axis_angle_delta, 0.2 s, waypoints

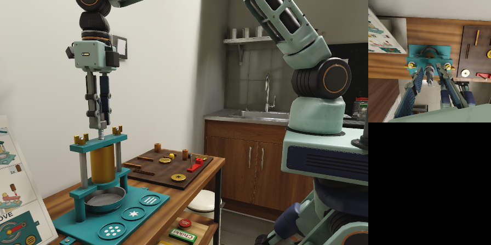R 523 325 251, 0 0 -100, 33 -94 0, 38. Base. Camera 78 727 339, 45 -88 -17, -89 -46 1

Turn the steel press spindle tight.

rotation: 0.02 0.00 1.00 27.5
base: 0.0 0.0 0.0
